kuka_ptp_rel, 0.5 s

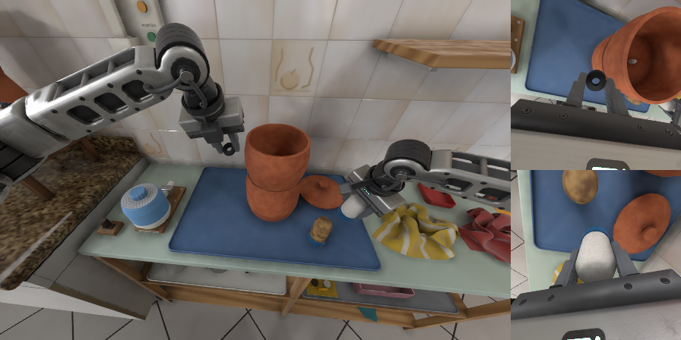R joints 68 71 -80 122 -113 79 -60, 400 -294 946, 22 -4 -97, 90 39 19, 49. L joints 87 28 -70 107 -106 94 74, 467 50 1110, 35 -16 -92, -5 -99 15, 31. Torso joints 466. Base. Camera 123 -3 1346, 74 -3 -67, -4 -100 0

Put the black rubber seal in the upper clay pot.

R: PTP_REL {A1 2.90, A2 -1.00, A3 0.85, A4 1.74, A5 -2.18, A6 1.35, A7 -14.04}
R: GRIP(39.3)
L: PTP_REL {A1 7.67, A2 -25.33, A3 -2.33, A4 -38.90, A5 7.07, A6 6.82, A7 -11.04}
L: GRIP(25.3)
